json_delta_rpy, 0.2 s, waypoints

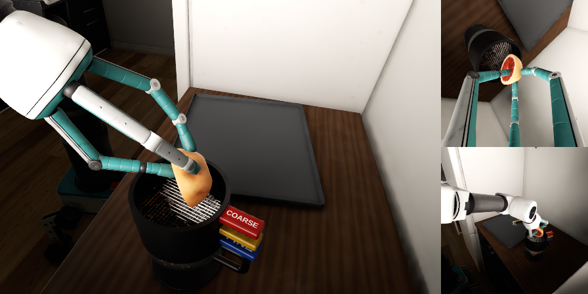R 489 -555 218, 66 18 -73, 71 19 68, 25, tips 0 -16 199, 17 11 199, -17 11 200. Base. Camera 541 -793 440, -2 77 -63, 100 7 5

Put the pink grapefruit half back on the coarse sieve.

{"arm": {"position": {"x": 2.4, "y": 1.4, "z": -1.5}, "rotation": {"roll": 0.6, "pitch": -2.8, "yaw": 0.0}, "grip": 0.06, "thumb": {"thumb_x": 0.0, "thumb_y": 12.6, "thumb_z": -3.5}, "index": {"index_x": -15.0, "index_y": -9.9, "index_z": -6.0}, "middle": {"middle_x": 17.6, "middle_y": -11.6, "middle_z": -7.0}}, "base": {"forward": 0.0, "left": 0.1, "turn_left": 0.0}}
